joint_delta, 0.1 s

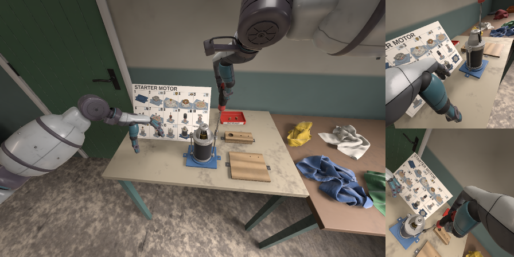R joints 144 42 -104 124 72 -73 67, 647 -58 372, 8 -12 -99, 96 29 4, 12, tips 19 37 153, 23 81 154, 9 56 79. L joints 49 56 -22 115 80 -70 5, 618 244 126, -18 -25 -95, -81 58 1, 111, tips 21 8 153, 34 -123 155, 9 -124 154. Torso joints 466. Base. Camera 205 6 611, 73 7 -69, 9 -100 0

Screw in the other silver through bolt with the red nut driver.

R516415477471520330763489t507542482i508459481m500500500 L501499500498501500499501t500499500i500500500m500500500 B500500500
